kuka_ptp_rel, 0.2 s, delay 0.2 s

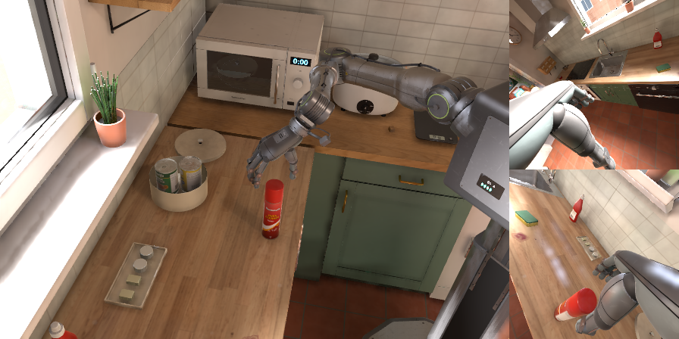R joints -1 78 136 49 -79 61, 468 -493 245, 0 0 -100, 97 -26 0, 97, tips 18 -2 148, 25 112 150, 5 113 149, -15 113 145, -33 114 127. L joints 22 136 124 119 -54 37, 442 405 599, 0 0 -100, -100 0 0, 114, tips 18 13 147, 25 -124 148, 5 -124 149, -15 -125 145, -33 -123 122. Torso joints 904. Camera 1155 352 1203, -45 -62 -65, -83 56 4

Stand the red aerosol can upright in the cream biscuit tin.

R: PTP_REL {A1 -1.07, A2 -2.17, A3 -0.14, A4 -1.97, A5 -0.22, A6 -1.12}
R: GRIP(91.4)
R: SET_thumb({thumb_x -0.1, thumb_y 2.9, thumb_z 0.0})
R: SET_index({index_x -0.1, index_y -2.7, index_z 0.0})
R: SET_middle({middle_x 0.0, middle_y -4.1, middle_z 0.0})
R: SET_ring({ring_x 0.0, ring_y -3.2, ring_z 0.0})
R: SET_little({little_x -0.1, little_y -6.2, little_z 2.1})
L: PTP_REL {A1 -0.01, A2 0.09, A3 -0.01, A4 0.08, A5 0.05, A6 -0.03}
